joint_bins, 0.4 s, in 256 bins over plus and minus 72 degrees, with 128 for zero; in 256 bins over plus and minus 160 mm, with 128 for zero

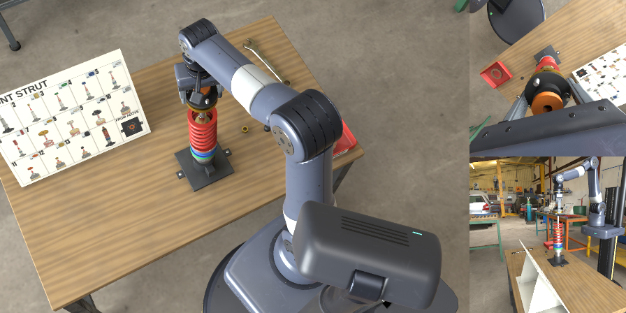R joints 4 23 84 0 72 23, 487 -28 429, 0 0 -100, 45 89 0, 75. Torso joints 541. Base. Camera -39 360 1584, 28 -28 -92, -64 -77 4

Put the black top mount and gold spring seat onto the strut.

128 129 129 128 126 128 163 128 128 128 128
